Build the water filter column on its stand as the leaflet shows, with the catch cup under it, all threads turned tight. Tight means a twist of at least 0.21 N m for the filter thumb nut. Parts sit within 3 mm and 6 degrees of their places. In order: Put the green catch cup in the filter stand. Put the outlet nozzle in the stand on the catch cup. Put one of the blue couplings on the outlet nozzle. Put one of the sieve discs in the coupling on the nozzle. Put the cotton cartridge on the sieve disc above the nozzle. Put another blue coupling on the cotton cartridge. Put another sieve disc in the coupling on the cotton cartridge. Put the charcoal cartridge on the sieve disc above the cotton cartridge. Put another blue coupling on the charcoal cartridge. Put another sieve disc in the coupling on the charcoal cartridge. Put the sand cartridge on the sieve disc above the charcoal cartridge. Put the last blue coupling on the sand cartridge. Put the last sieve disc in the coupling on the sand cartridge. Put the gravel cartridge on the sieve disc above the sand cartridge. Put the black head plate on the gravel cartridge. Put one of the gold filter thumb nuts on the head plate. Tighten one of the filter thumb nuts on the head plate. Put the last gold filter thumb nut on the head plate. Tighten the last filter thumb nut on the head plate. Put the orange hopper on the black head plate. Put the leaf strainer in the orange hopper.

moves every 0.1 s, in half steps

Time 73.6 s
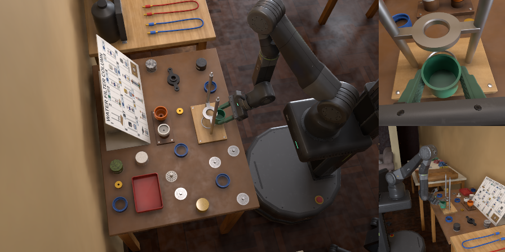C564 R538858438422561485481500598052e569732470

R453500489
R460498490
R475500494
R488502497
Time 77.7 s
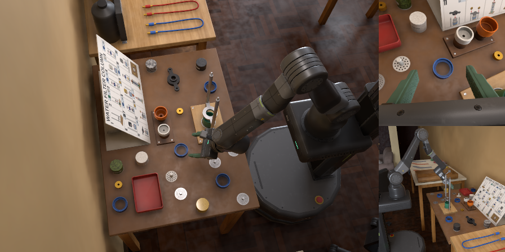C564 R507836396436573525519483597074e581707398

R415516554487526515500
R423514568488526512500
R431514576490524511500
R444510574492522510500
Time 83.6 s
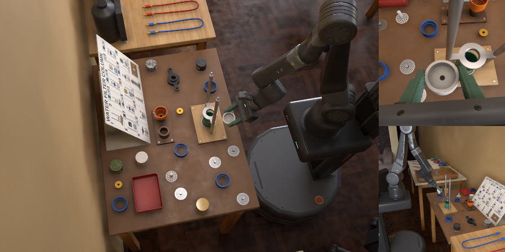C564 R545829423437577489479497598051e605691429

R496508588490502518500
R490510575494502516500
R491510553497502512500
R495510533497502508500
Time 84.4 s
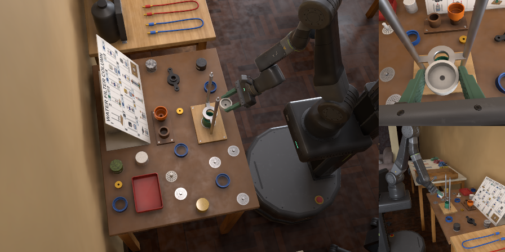C564 R543831439428568486481500598051e598698448

hold
hold
R501500497
R500500496
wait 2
R502500499
hold
R495500498
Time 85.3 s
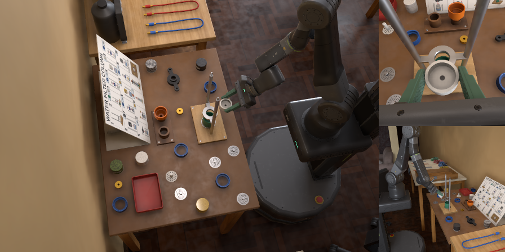C564 R543831439428568486481500598051e598698448

R480498496
R464498493
R451500489
R448500488
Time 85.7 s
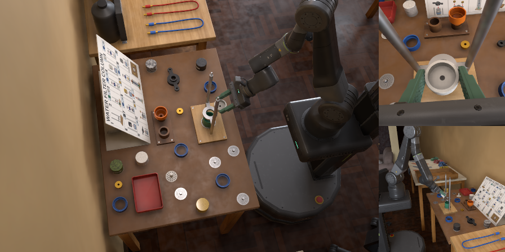C564 R536832437428568486481500598051e595699446

R456500490
R468502493502500499500
R483504497
R493508499
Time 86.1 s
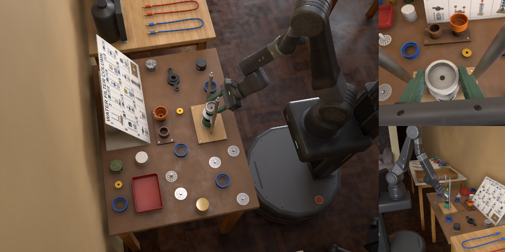C564 R528832436428568486481500598051e591700443

R497508499
R502510499
R502516499
R502520499
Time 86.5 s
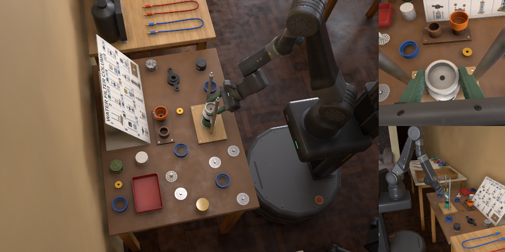C564 R528835436428568486481500598051e588702445

R502520499
R502520499
R502522499
R502518499
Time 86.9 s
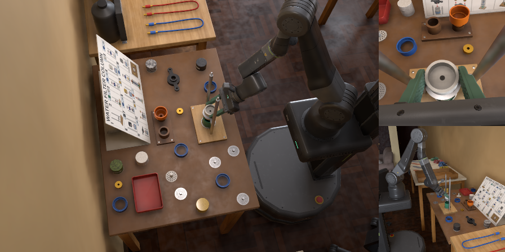C564 R528840436428568486481500598051e583707448

R502510499
R502504499
hold
hold
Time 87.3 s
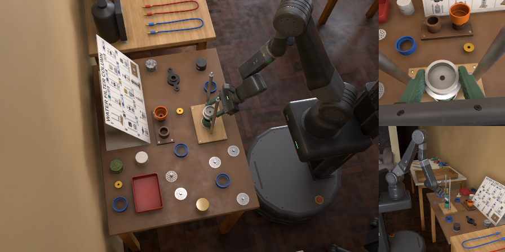C564 R528841436428568486481500598051e582708450

R502498499500500500500
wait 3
R501498497500500500510
R502500499500500500509
R502500499
hold
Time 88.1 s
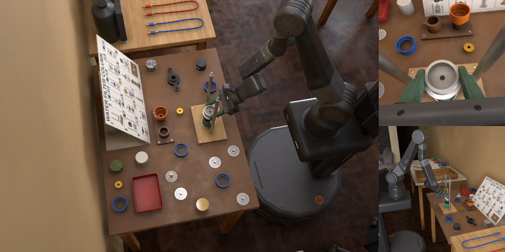C564 R528841436428568486481500598056e582708450

hold
hold
R504494500
R513488500
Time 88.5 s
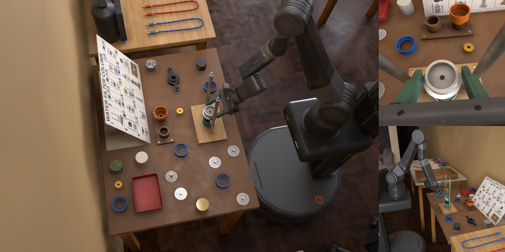C564 R528841436428568486481500598060e582708449

R527478501
R538462502501502497500
R544452495502506495504
R542450476503514488500
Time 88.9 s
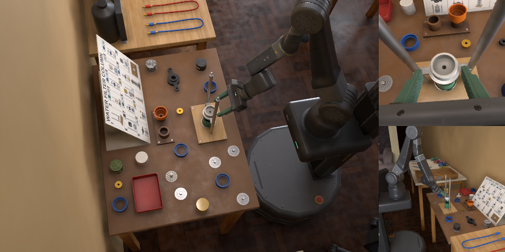C564 R536833436430570489484500599060e592700446

R535458457502520481511
R531470442503522479500
R525482436503524479517
R517492431504528480500
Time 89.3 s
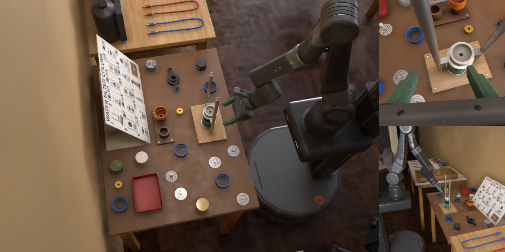C564 R542827423441580503502498600077e606691428

R505502429505530482505
R490514430507532486500
R472520434507534492500
R457526440508534498500
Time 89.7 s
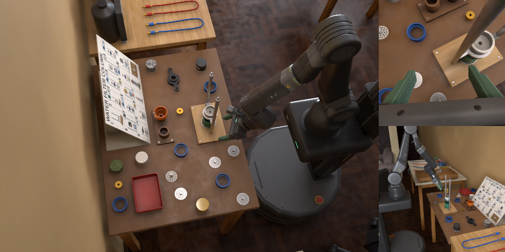C564 R539830409450584520526492596082e603692414

R445532448509534505500
R434536458507532510500
R429540465506532513500
R427544474506532513500
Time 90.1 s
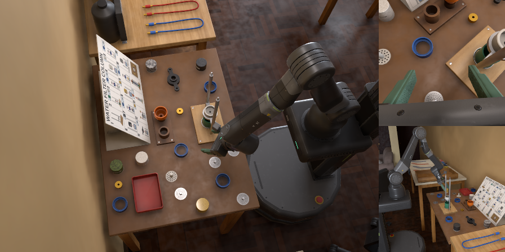C564 R524838400452579537550490586082e586703399

R424548484505530515500
R423550496504530518500
R427550505502528519500
R435546512502526519500
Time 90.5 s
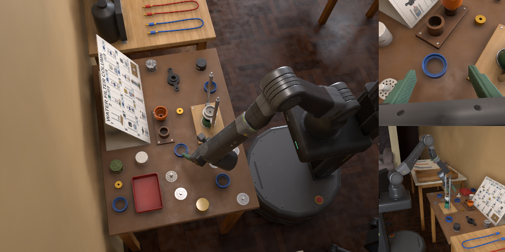C564 R508850399452572550568495573082e571719391

R446538516503520516500
R463528515502514510500
R478516510501508506500
R492506506500504504500
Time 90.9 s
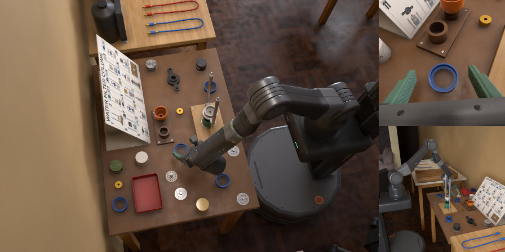C564 R500855401452568555575499566082e563729389

hold
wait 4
R501498502
R502498504
hold
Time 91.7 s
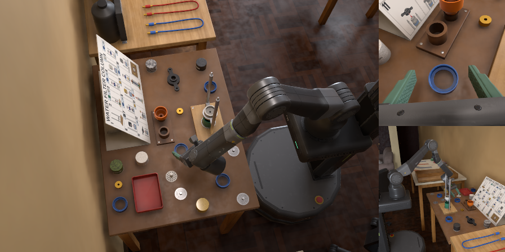C564 R500855401452568556576500565082e562729389

hold
R499508503
R496520506
R493534510
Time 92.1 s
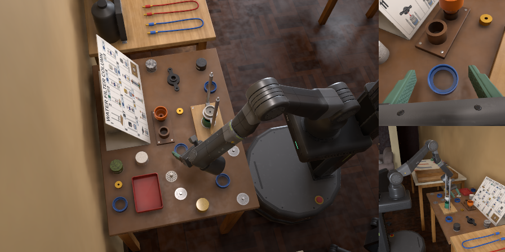C564 R500857402452568556576500565082e561731389

R493542510
R495542509
R498536505
R499526503
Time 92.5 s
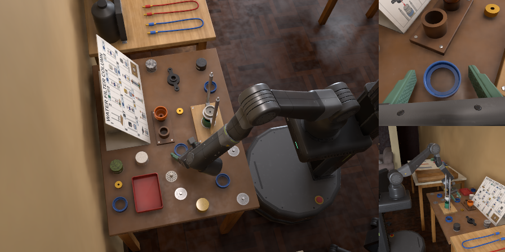C564 R498866404452568556576500565082e557738388

R501516502
R503508501
hold
hold
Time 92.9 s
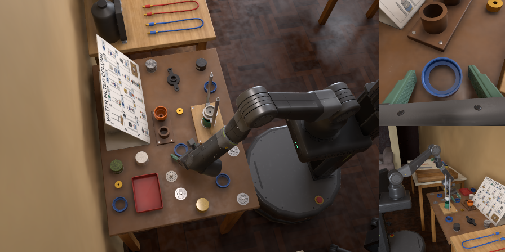C564 R498869404452568556576500565082e556740387

R503498501500500500466
hold
hold
hold
hold
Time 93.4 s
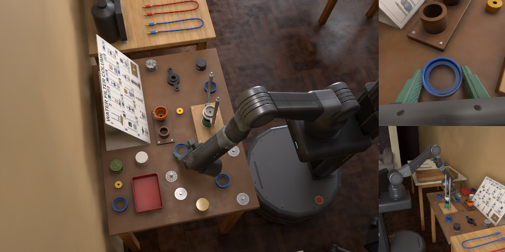C564 R498869404452568556576500565059e556740387

hold
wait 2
R501486502
R503472501497498499500
R515454493496492495500
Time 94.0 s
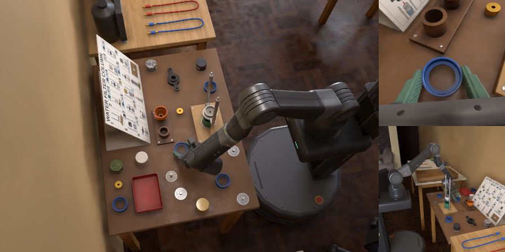C564 R499865404452569554575500566059e557737388

R529442487496486491500
R545438484495480485500
R555438486492476484500
R560442492491472484500
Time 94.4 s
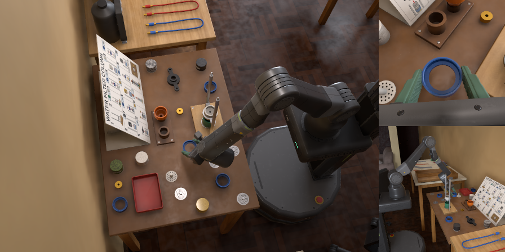C564 R509852400451576543563496578059e567722392

R563448498491472484500
R565452503491472484500
R568456509492470486500
R568458515491468489500
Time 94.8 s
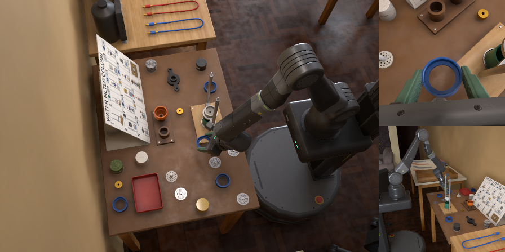C564 R523842401452583527543496590059e581707401

R568460519490468492500
R569464526489468494500
R565468532490470498500
R553474533492474502500
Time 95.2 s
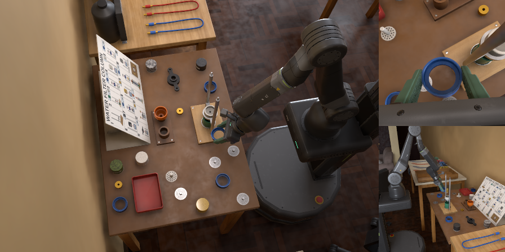C564 R537834407450586510521502598059e595696413

R543480531495478504500
R537484532496480506500
R532482547497478512500
R527482564499476516500
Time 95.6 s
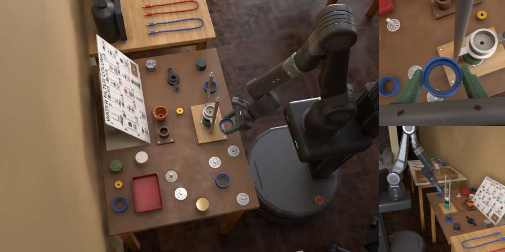C564 R544830416443582498504505600059e603692423

R521490579501476522500
R508498584505478524500
R495508581506480523500
R490518569505482520500
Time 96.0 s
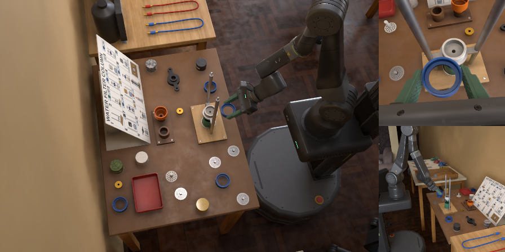C564 R545831433432572490487502599059e601694440

R489518549502486514500
R493516528502490508500
R496508511502496504500
R499502503
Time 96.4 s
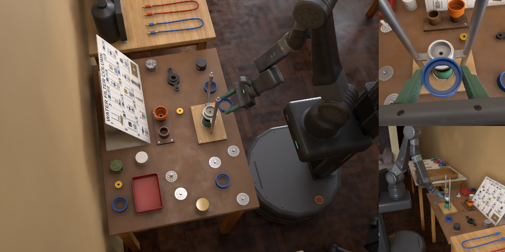C564 R543834439428568486481500598059e596700450

R502500499
hold
hold
R489498496
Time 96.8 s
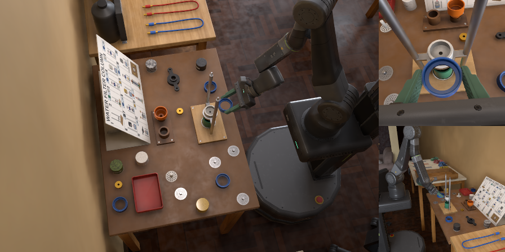C564 R543834439428568486481500598059e595700451

R474498492
R460500490
R449500490
R451500489
